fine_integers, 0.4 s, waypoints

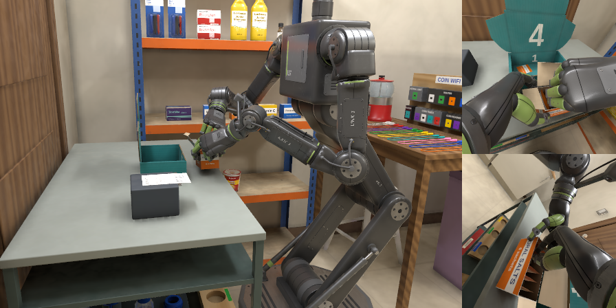R 373 -35 71, 41 16 -90, 2 98 18, 0, tips 15 41 123, 17 56 125, 7 44 69, -10 40 61, -21 40 55. L 380 0 64, -2 -67 -75, -100 -1 3, 54, tips 15 -12 124, 24 -81 126, 6 -81 126, -10 -43 56, -22 -42 51. Base. Camera 593 1127 372, -24 -94 -26, -97 24 2
37321,-3496,7078,770,27144,2439,0,1549,4073,12349,1654,5600,12481,653,4360,6895,-959,4006,6067,-2095,3952,5484,38030,-2,6436,18038,-17719,6543,5381,1480,-1189,12431,2351,-8060,12563,608,-8080,12562,-978,-4252,5599,-2207,-4216,5065,0,0,0

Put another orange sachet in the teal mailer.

37369,-4124,10256,789,27159,2499,50,1613,5012,11997,1791,4543,12109,654,4362,6553,-958,4107,5729,-2118,4082,5206,38022,9,6447,18038,-17726,6535,3916,1580,-3071,12159,2367,-7302,12473,630,-7187,12360,-991,-4231,5627,-2144,-4136,5126,6,-11,4
